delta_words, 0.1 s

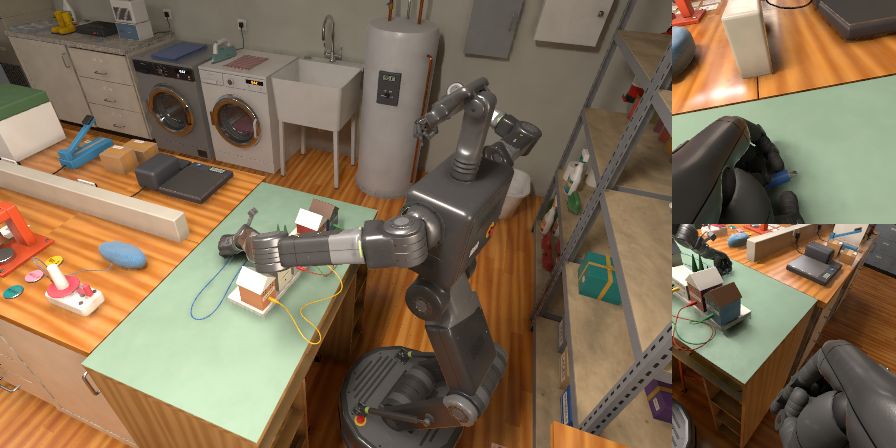R 355 733 1420, -7 91 -41, -99 0 16, 0, tips 21 44 80, 18 48 125, 6 44 74, -10 40 66, -23 39 60. L -345 1004 1086, 9 88 46, 98 0 -20, 12, tips 18 -28 107, 18 -65 108, 6 -44 74, -10 -40 66, -22 -39 60. Base. Camera 1865, 1 63 78, 100 -2 0

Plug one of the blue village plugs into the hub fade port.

R left 4 up 1 near 2 tipaway 0t500500500i500500500m500500501r500499501l500500500 L left 9 down 5 near 9 ccw 1 close 1t500501499i500501500m500500500r500500500l500500500 B500500501
